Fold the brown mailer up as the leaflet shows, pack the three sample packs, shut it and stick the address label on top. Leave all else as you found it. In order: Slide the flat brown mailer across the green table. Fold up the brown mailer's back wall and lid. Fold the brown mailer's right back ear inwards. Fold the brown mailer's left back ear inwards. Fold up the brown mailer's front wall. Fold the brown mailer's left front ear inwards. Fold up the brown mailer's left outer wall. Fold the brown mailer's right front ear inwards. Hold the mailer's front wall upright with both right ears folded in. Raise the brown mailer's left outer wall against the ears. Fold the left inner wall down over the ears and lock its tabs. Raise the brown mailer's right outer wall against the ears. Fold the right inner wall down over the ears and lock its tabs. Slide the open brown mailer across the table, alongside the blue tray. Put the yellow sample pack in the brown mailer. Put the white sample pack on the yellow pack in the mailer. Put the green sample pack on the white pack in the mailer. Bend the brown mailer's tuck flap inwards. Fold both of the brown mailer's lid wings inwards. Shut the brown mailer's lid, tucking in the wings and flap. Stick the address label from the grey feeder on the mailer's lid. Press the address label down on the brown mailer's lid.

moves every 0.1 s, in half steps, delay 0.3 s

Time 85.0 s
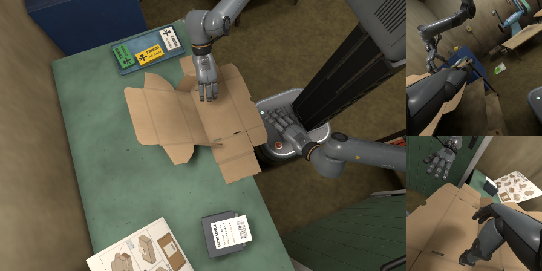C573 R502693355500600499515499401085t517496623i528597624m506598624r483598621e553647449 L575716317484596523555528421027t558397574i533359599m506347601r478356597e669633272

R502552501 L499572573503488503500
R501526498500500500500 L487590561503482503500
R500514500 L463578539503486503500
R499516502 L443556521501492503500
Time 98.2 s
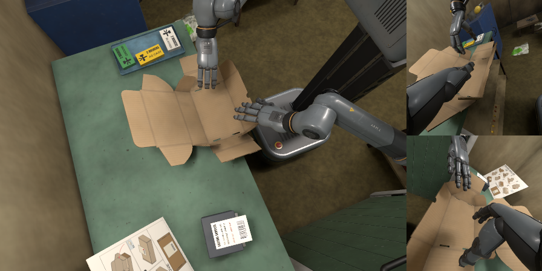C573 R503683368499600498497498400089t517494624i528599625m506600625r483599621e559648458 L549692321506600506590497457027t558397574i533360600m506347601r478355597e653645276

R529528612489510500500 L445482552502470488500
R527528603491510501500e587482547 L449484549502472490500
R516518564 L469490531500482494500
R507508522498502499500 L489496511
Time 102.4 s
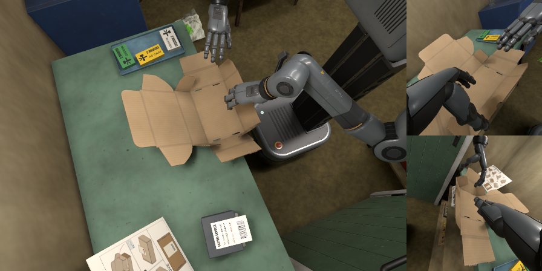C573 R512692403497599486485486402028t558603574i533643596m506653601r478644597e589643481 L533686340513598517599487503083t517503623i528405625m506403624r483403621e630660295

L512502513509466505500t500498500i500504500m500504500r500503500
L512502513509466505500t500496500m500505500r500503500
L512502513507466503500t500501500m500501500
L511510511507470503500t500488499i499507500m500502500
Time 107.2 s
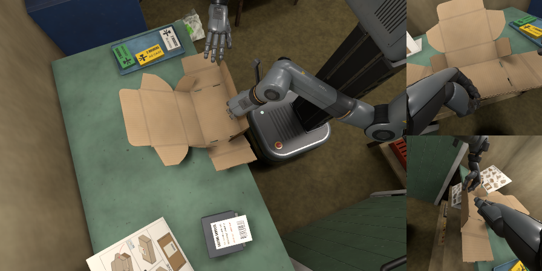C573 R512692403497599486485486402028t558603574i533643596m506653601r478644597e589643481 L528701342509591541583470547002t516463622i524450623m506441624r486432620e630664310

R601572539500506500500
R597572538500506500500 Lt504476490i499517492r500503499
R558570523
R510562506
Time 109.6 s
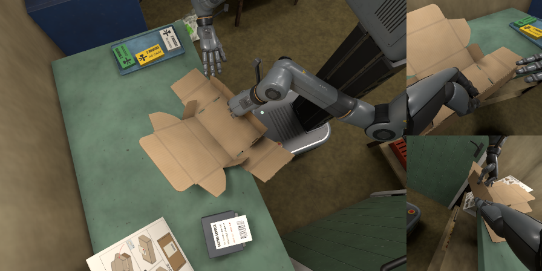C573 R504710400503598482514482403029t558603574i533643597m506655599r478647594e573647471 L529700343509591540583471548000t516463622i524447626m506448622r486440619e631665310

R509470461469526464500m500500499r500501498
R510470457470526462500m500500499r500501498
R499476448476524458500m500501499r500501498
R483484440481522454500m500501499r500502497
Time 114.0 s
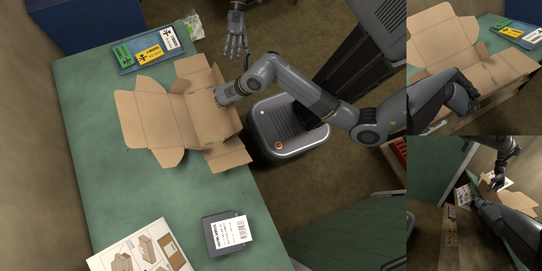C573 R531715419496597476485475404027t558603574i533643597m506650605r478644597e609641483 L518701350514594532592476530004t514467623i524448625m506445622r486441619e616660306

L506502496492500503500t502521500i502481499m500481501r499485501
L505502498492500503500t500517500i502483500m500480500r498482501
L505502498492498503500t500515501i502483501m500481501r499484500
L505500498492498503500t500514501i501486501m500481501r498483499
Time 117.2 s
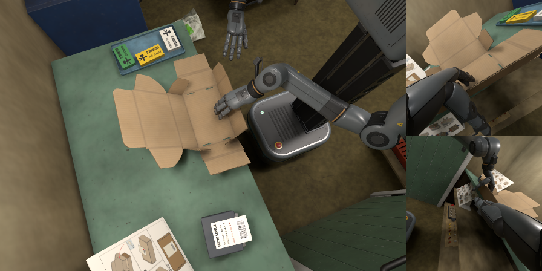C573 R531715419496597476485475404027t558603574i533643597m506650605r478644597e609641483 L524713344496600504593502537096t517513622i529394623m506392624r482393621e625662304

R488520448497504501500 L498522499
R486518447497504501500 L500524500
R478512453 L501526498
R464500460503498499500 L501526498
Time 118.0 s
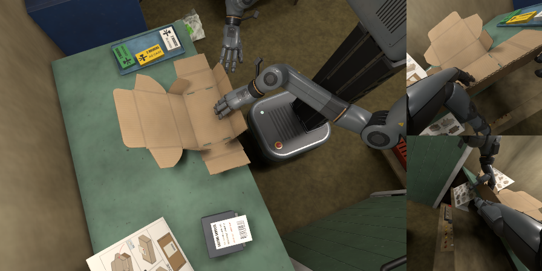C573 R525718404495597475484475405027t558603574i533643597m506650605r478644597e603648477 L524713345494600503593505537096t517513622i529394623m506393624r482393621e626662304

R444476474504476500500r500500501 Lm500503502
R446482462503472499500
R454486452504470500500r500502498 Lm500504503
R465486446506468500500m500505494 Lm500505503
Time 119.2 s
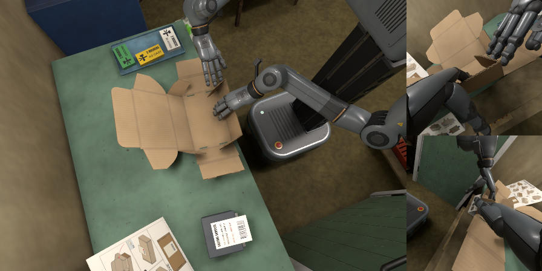C573 R503707388502600491529491405025t558603574i533638602m506652603r478644597e562647464 L524714344494600503593505537096t517513622i529394623m506385623r482393621e626662304

R479496576488512497500i500503497m500499502 Lm500521503
R463492578484500498500m500498504 L505522504m500522503
R471494553487496499500i500503497 L505522504m500523503
Ri500502497m500498503 L507522505504502489500m500523503
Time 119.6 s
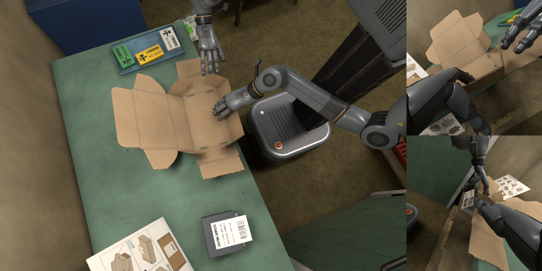C573 R503708399502598483511483402028t558603574i533641599m506654598r478644597e572647471 L524714344494600503593505537096t517513622i529394623m506386623r482393621e626662304

Rm500500501 Lm500524504
Rm500501500
Ri500501498 L507522503m500524504
Ri500501498 Lm500525503
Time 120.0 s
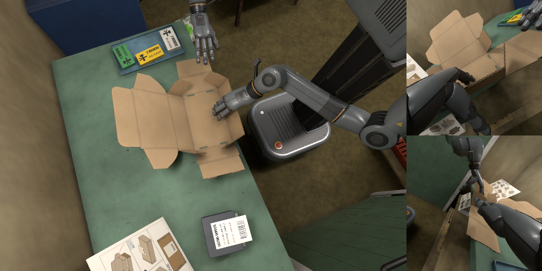C573 R499706408502597475512475404028t558603574i533642597m506652602r478644597e571645472 L523713344494600503593505537096t517513622i529394623m506389623r482393621e625662304

R496502499i500502497 Lm500525503
R496502499i500502497 Lm500525503
Lm500526503
hold
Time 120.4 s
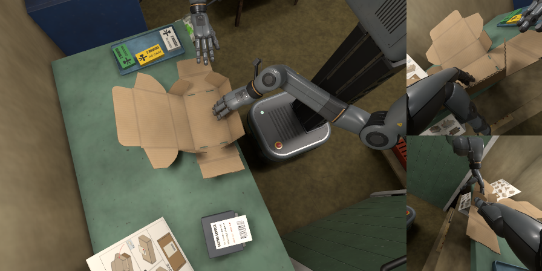C573 R499706408502597476512476404027t558603574i533641599m506653601r478644597e571645472 L523713344494600503593505536096t517513622i529394623m506390624r482393621e625662304

Lm500526503
Lm500526503
hold
R517508489503506499500 Lm500526502
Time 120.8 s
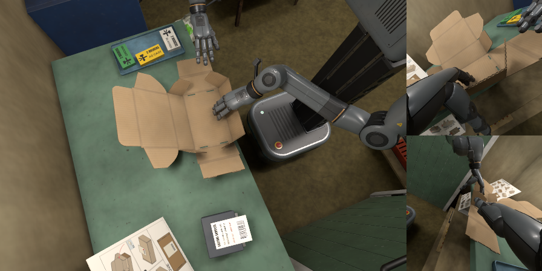C573 R498706408502597476512476404027t558603574i533640600m506653601r478644597e571645472 L523713344493600503593505536096t517513622i529394623m506391624r482393621e625662304

R550518472507518498500
R562520456509520499500 Lm500526502
R552512445508514501500
R518502438507498503500
R479492432506480500500 Lm500521502
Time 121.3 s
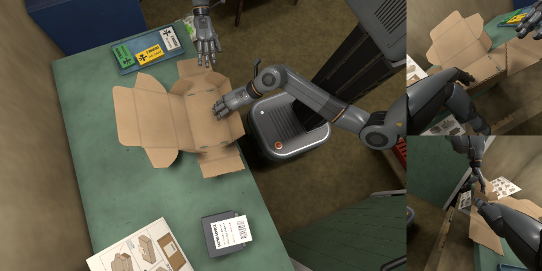C573 R503708405502598478506478403027t558603574i533640600m506653602r478644597e576646474 L523713344493600502593505536096t517513622i529394623m506393624r482393621e625662304

R458484430510464502500m500500499 Lm500518502
R460480433516456502500 Lm500517502
R474482440520456504500 Lm500514502
R487488446519458505500 Lm500512502
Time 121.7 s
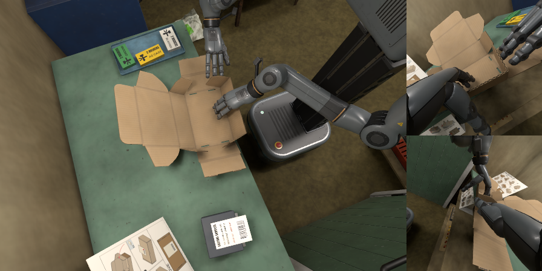C573 R508709393501599484507484402027t558603574i533640600m506653602r478644597e575648471 L523713344493600503593505536096t517513622i529394623m506399625r482393621e625662304

R496496460513470505500 Lm500511502
R498500482506486502500i500503495 Lm500510502
R500504511496508499500i500503495m500500501 Lm500509502
R504508538487532495500i500504494 Lm500508502
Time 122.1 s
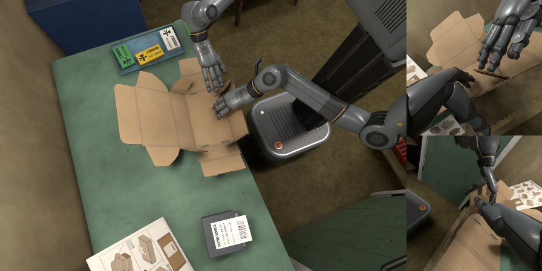C573 R503705380501600497539497408027t558603574i533640600m506653601r478644597e557646459 L523713344493600503593505536096t517513622i529394623m506400625r482393621e625662304

R511512560483546495500i500503494 Lm500507502
R519514572484548496500i500503494 Lm500505502
R507510580482540497500i500502495 Lm500505502
R480502589475524497500i500501499 Lm500504502
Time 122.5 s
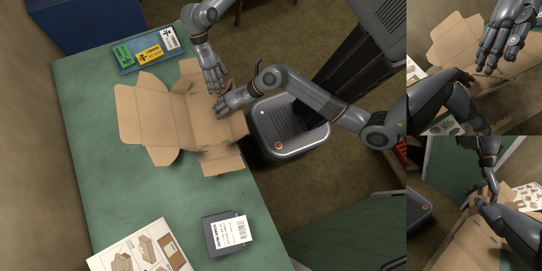C573 R503706381501600495535495406028t558603574i533641599m506653601r478644597e559646460 L523713344493600503593505536096t517513622i529394623m506399625r482393621e625662304

R467498573477510498500i500498504 Lm500504502
R477500536i500498504 Lm500504502
Ri500499502 Lm500503502
Lm500502502
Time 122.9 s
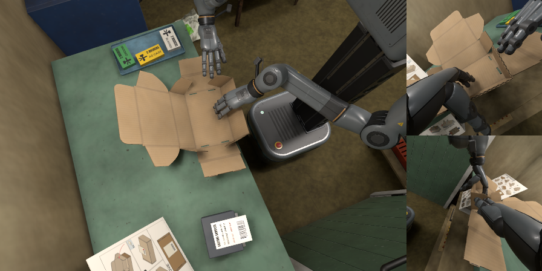C573 R504707398500598480507480402029t558603574i534644593m506653602r478644597e574646473 L524713345493600503593505536096t517513622i529394623m506397625r482393621e625662304

Lm500501502
Lm500500502
hold
R493504497 Lm500499501
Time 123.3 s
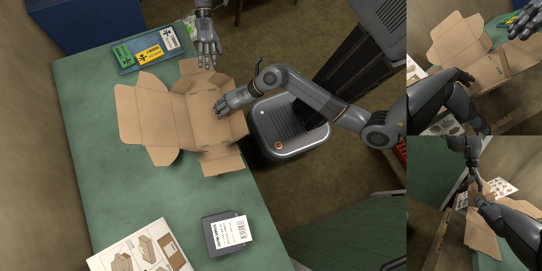C573 R502706403500597475506475403028t558603574i533643596m506653602r478644597e575646473 L524713345493600503593505536096t517513622i529394623m506397625r482393621e625662304

hold
R494504498 Lm500499501
Lm500498501
hold
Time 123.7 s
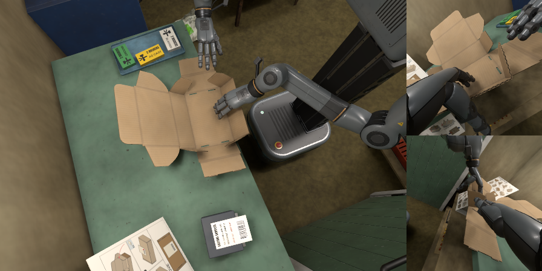C573 R502706403500597475506475403028t558603574i533643596m506653602r478644597e574646473 L524713345493600503593505536096t517513622i529394623m506396625r482393621e626662304

L501524496t500498501i499507502m500502501r500502500
L501508496t500496501i499509501m500505500r500505500
L502492494t500495502m500505500
R496500499497502497500 L501486492507498492500t500493501i500504500r500504500
R498496499494504493500 L505484493510498497500i500505500m500505500r500504500
R498496499492504493500 L507488492510498497500t500495500i499505500m500505500r500504500
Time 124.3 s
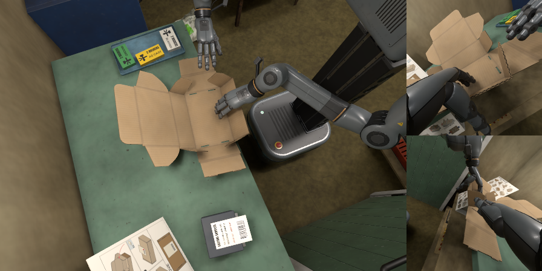C573 R501707402501597475506475403028t558603574i533643596m506653602r478644597e574646473 L524713345495600503593504536096t517511622i528400625m506394624r482396621e626662304

R498498499494502493500 L506492490507498498500t500495500i500505500m500505500r500504500
R496498499492502493500 L504494491507498498500t500495500i500505500m500505500r500504500
R494498500492504493500 L505494491509496499500t500495500i500505500m500505500r500504500
R496496499491504495500 L506492490508496501500t500495500i500505500m500505500r500504500
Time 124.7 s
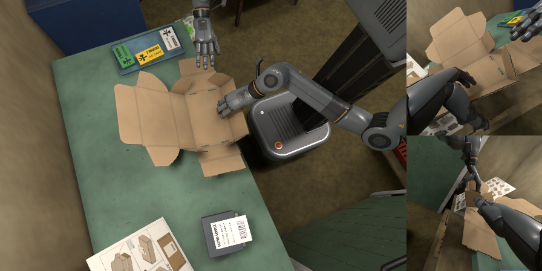C573 R501706402504596472503472404028t558603574i533643596m506653602r478644597e574647472 L525710343498600509593499537083t517504624i528407625m506402624r483401621e627662303

R499496497493502495500 L506492490506498500500t500495500i500505500m500505500r500504500
R501496498494502493500 L505492491506498500500t500495500i500505500m500505500r500504500
R496498499492504493500 L505492491506498500500t500496500i500505500m500505500r500505500
R496498499492504493500 L504494491506496500500t500496500i500505500m500505500r500505500
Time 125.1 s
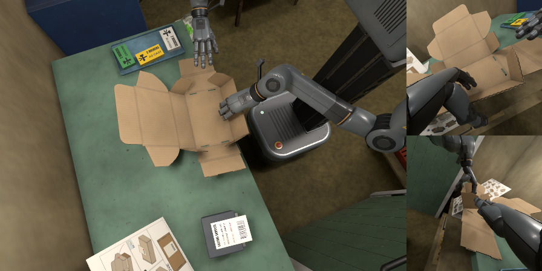C573 R500705402508594466499466406028t558603574i533643596m506653602r478644597e573647471 L526708342497599514592497539070t517497624i527413625m506408624r483406621e630662302

R496496499492504493500 L504494491508496501500t500496500i500505500m500505500r500505500
R497496497492502493500 L505492491509498499500t500496500i500505500m500505500r500505500
R499496497492502493500 L508494490507498498500t500496500i500505500m500505500r500505500
R497496497493504495500 L505494491506498500500t500496500i500505500m500505500r500505500
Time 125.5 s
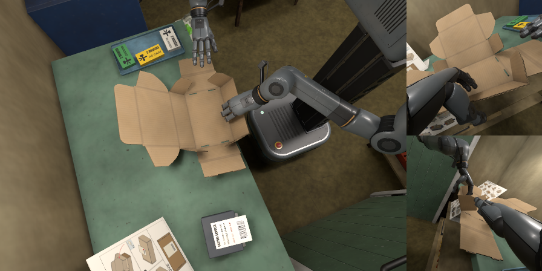C573 R500705401512591461496461408028t558603574i533643596m506653602r478644597e572648470 L527707340497598519591495541059t517492624i527419625m506414624r484412621e632662300

R496496499493504495500 L505492491506496500500t499496500i500505500m500505500r500505500
R498496499492502493500 L505492491506496500500t499496500i500505500m500505500r500505500
R499496497492502493500 L505494491506498500500t500496500i500505500m500505500r500505500
R497496497494504493500 L504494491506498500500t500496500i500505500m500505500r500505500
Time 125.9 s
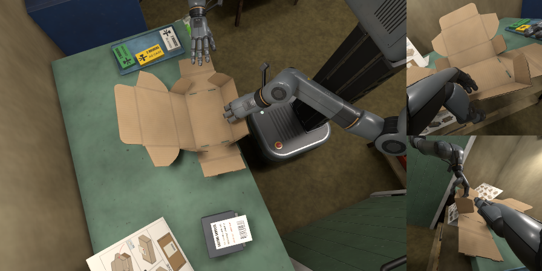C573 R499703400515588456491456410028t558603574i533643596m506653602r478644597e572649468 L528705338497597525590492542048t517488624i526425625m506420625r484418621e634662299

R497496497495504496500 L503494493506498500500t500496500i500505500m500505500r500505500e504496489
R499498497497502497500 L500494496504500500500t500495500i500505500m500505500r500505500
L495496496503500499500t500495500i499505500m500505500r500505500
L493496497501500496500t500495500i499505500m500505500r500505500
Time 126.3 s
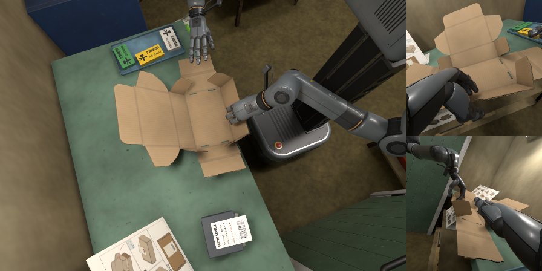C573 R499702400518585451487452413028t558603574i533643596m506653602r478644597e571649467 L529704337496596529589491544037t517483624i525432625m506427625r485424621e637661298

L494498500t500495500i499506500m500505500r500505500
L494498500t500495500i499506500m500505500r500506500
L494498498501502498500t500495500i499506500m500505500r500505500
L494496498t500500499i499506500m500505500r500501500
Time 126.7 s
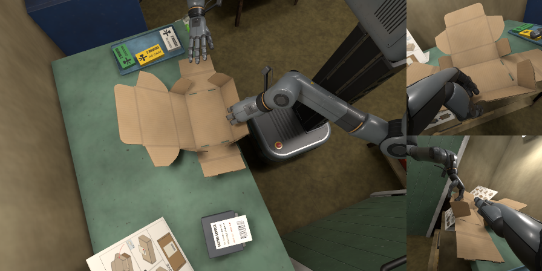C573 R498702399519584449486451414028t558603574i533643596m506653602r478644597e571650467 L529703336497595531589488544026t517477624i525438625m506433625r485430621e636661297

L494498498501500496500t500501500i499506500m500505500
L493498497505502493500t500501500m500505500
L493496497505502491500m500505500
L493496497504502491500i500501499m500503500
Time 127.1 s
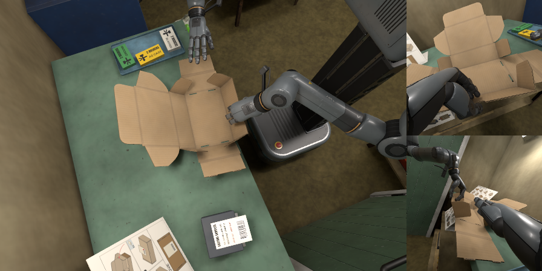C573 R499702399519584449486451414028t558603574i533643596m506653602r478644597e571649467 L527702335498595532589487543016t517474624i524445625m506439625r486434622e634661297

L493496497504504491500t501488497i499507497m500503498r500502499
L494496498505504491500t502477494i499512495m500505497r500503499
L494496498506504490500t503470490i499515493m500508495r500504499
L494496500506504490500i499513494m500511495
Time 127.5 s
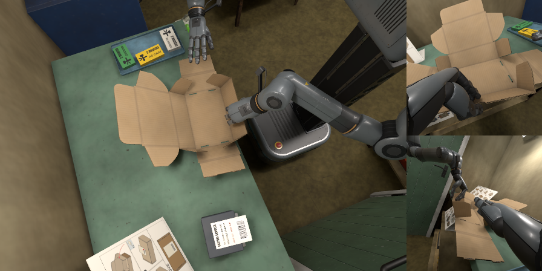C573 R498702399519584449486451414028t558603574i533643596m506653602r478644597e571650467 L526701335504594535589481542014t517476624i524449625m506443625r486434621e630660296

L494498500504504491500t503475490i499514492m500511494r500503499
L496500499502502494500t503476491i499515493m500510495
L498500499501500496500t504475490i499517491m500511495r500502500
Lt503478492i499515492m500510496
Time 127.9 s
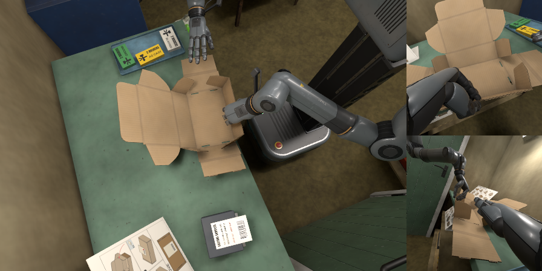C573 R498702399519584449486451414028t558603574i533643596m506653602r478644597e571649467 L525700335511592539588473538003t516468622i523454623m506443624r486438620e626659295

Lt504474490i499516491
Lt504477492i499514493m500507497r500502500
Lt504475490i499515492m500508496
R502498501 Lt504474490i499516492r500502499
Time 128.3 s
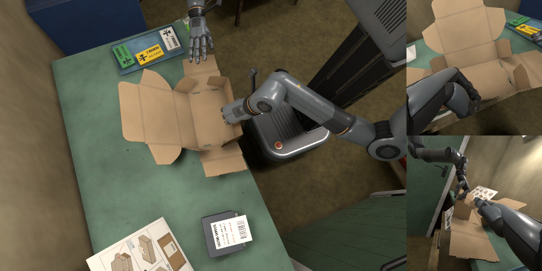C573 R498702399519584449486451414028t558603574i533643596m506653602r478644597e571649467 L524700335514591539588471537001t516468622i523455623m506446624r486440620e624659295

R504496501 Lr500503499
Li499516491
L503502499
hold
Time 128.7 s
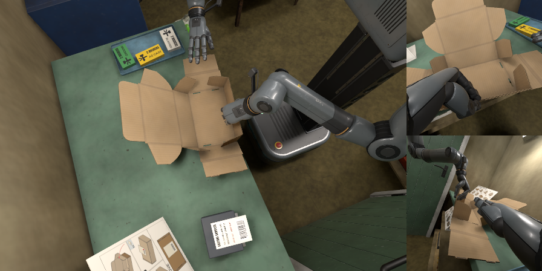C573 R499702399519584449486451414028t558603574i533643596m506653602r478644597e571649467 L524700335514591539588471537001t516468623i523455623m506446624r486441620e624659295

hold
hold
R487486461492508482500 L495502502
R474474423485518462500 L490502503501498498500t506474490m500507497
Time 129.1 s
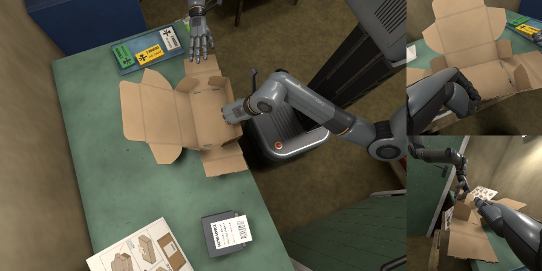C573 R499702400519584449486451414028t558603574i533643596m506653602r478644597e571649467 L524700335514591539588471537000t515468623i523455623m506447624r486442620e625659295

R465474407484522453500 L489500502
R463484408484522453500 L487500501500498500500t506477492i499514493m500505498
R464496411483522457500 L489502502500496500500t506475490i499515492
R467506419485520462500 L490502503t505478492i499514493m500504498
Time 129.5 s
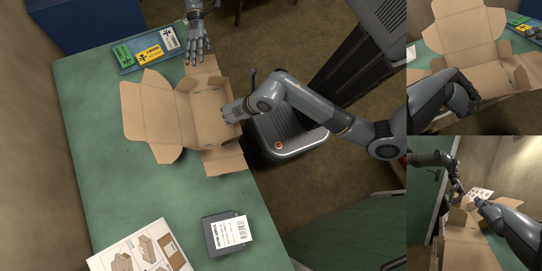C573 R497699392527578443474449418028t558603574i533643596m506653602r478644597e568651463 L524700335514591539588470538000t515468623i523456623m506447623r486442620e624659295

R479506449491512475500 Lt506475491i499516492
L497502503t506474490i499517491m500505498
R497502501500502500500
L499502502i499516491m500504498r500501500
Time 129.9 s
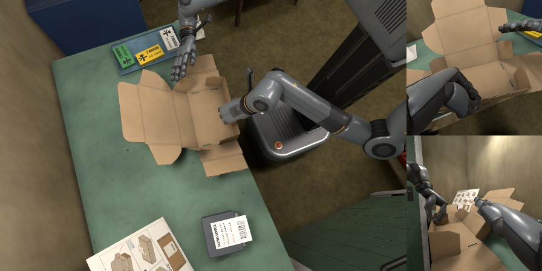C573 R490696372540559430446454430028t558603574i533643596m506653602r478644597e560653449 L521700335513591540587470539000t516467623i523455623m506448623r486443620e622659296

hold
hold
Lt506476491i499514492m500503498r500501500
R499502502 Lt506475490i499515492r500502500
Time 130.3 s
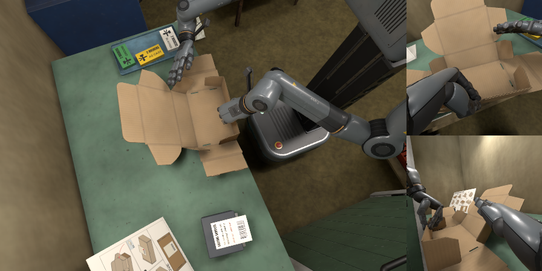C573 R489697370541557429443455431028t558603574i533643596m506653602r478644597e559653447 L521700335513591540587470539000t516468623i523456623m506449624r487443620e621659297

Lt506474489i499516491
hold
Lr500503499
hold
R504508501501500509500
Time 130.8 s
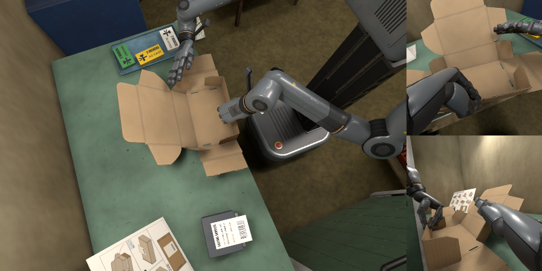C573 R488697370541557429443455431028t558603574i533643596m506653602r478644597e559653448 L521700335513591540587470539000t516467623i523455623m506448623r487444620e621659297

R511524504504498523500
R517530507507498526500
R519524507504496519500 L500502500501500498500
R520520510503494514500
R521516512504490519500 L498502499501500496500
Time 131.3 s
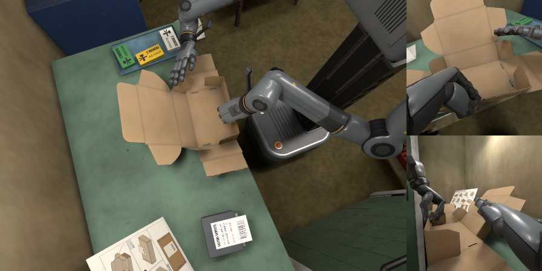C573 R490700371535562430448451430028t558603574i533643596m506653602r478644597e561654448 L521700335513591540587470539000t516467622i523455623m506448623r487444620e621659297

R522512515504484523500 L498502499500500494500
R521514517503480520500 L498502499501500492500
R518516515502478518500r500498502 L498502499503500493500
R516520513502476518500 L498502499503500493500t507474490i499517491m500503499r500504498
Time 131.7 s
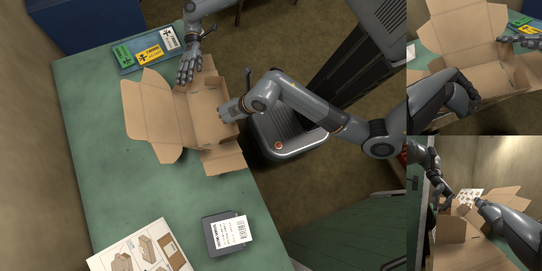C573 R494704373530568433460446426028t558603574i533643596m506653602r478645596e565655450 L521700335515590540587469539000t516467622i523455623m506448623r487444620e621659297

R516522513500476517500r500497504 L500502500500498494500
R515526512500476517500 L500502500500498494500
R510526506500480517500 L500502500502500494500
R506526500501488513500r501494507 L500502500502500494500
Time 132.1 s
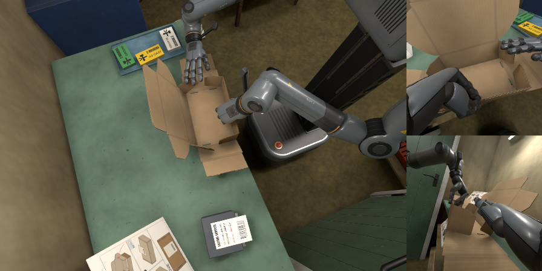C573 R498708377529573439481441421028t558603574i533643596m506653602r478646594e563654450 L520700335519589541585464538000t516468623i523455623m506448624r487444620e618658297

R502524494502494511500
R498524493502498511500r501493508
R494524493502500511500
R494524493504500512500
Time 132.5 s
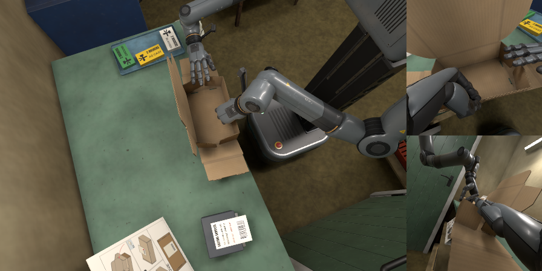C573 R499712378526576440499438421028t558603574i533643596m506653602r478648592e560653447 L521700336521588542584461538000t516468623i523456623m506448624r487444620e617658297

R495522496503500508500r501490511
Rr501489513
R498514499506502496500r501489513
Rr501489513 Lm500502499
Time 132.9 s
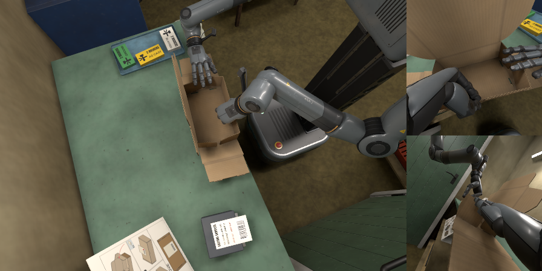C573 R498714377517577438507437423028t558603574i533643596m506653602r478649591e560654445 L521700336521588542584461538000t516468623i523456623m506448624r487444620e617658297

Ri500498502r501488514
R497518497507502498500r501489512
R495526496505502504500r501488513
R493528495504500506500r501487514
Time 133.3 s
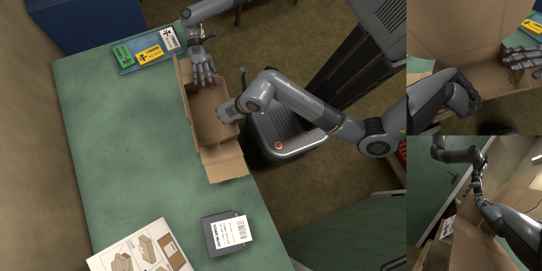C573 R498714377516577438508436424029t558603574i533644595m506653602r478648592e560654445 L521700336521588542584461538000t516468623i523456623m506448624r487444620e617658297

R496526494r501488513
R499524491510502497500i500498503r501488513
R502524490r501488514
R504524491r501487514
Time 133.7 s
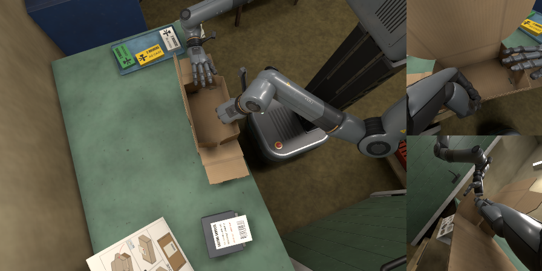C573 R497715376511576435513435425029t558603574i534645593m506653602r478647593e559654444 L521700336521588542584461538000t516468623i523456623m506447624r487443620e617658297

R504524491i499495506r502486515
R503524493i499495507r502484517
Ri499494507
Ri499494508r502484517
